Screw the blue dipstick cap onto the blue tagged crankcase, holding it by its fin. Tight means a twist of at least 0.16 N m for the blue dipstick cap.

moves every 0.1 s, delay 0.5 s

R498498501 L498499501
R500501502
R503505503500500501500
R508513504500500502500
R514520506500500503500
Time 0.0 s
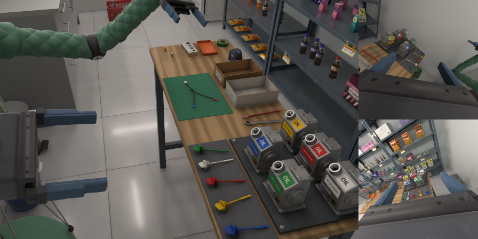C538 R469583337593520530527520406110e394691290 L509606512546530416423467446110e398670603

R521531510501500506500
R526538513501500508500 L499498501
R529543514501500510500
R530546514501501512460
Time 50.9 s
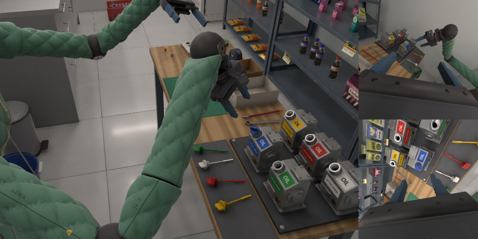C538 R542639440549587512444541428060e463651336 L509606513546530416423467446110e398670603

hold
hold
hold
hold
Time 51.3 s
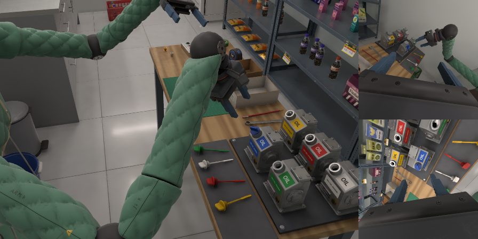C538 R542639440549587512444541428060e463651336 L509606513546530416423467446110e398670603

done
